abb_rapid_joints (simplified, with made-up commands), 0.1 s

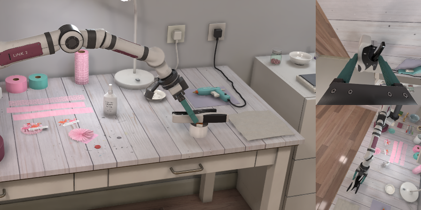R joints -22 72 41 -26 41 7, 656 226 68, 55 6 -83, -23 97 -8, 61. Camera 544 -1331 889, 0 89 -45, 100 3 5
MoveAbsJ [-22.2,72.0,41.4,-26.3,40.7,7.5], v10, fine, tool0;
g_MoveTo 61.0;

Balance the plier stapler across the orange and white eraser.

MoveAbsJ [-22.2,72.1,41.3,-26.2,40.9,7.3], v10, fine, tool0;
g_MoveTo 51.5;
